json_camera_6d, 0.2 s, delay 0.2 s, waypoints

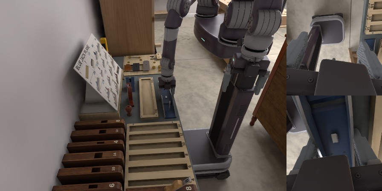R 140 0 1118, 5 78 62, -100 6 0, 64. L 338 -24 642, 4 78 63, -97 -11 20, 94. Base. Camera 716, -5 -78 -62
{"right": {"position": [0.140, 0.000, 1.118], "rotation": [0.038, 0.622, -0.782, -0.998, 0.063, 0.001], "gripper": 0.064}, "left": {"position": [0.338, -0.024, 0.642], "rotation": [-0.224, 0.620, -0.752, -0.974, -0.108, 0.201], "gripper": 0.094}, "base": [0.000, 0.000, 0.000]}

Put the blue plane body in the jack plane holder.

{"right": {"position": [0.139, -0.008, 1.111], "rotation": [0.030, 0.622, -0.783, -0.998, 0.060, 0.010], "gripper": 0.054}, "left": {"position": [0.337, -0.025, 0.641], "rotation": [-0.233, 0.618, -0.750, -0.971, -0.114, 0.208], "gripper": 0.094}, "base": [0.000, 0.000, -0.001]}
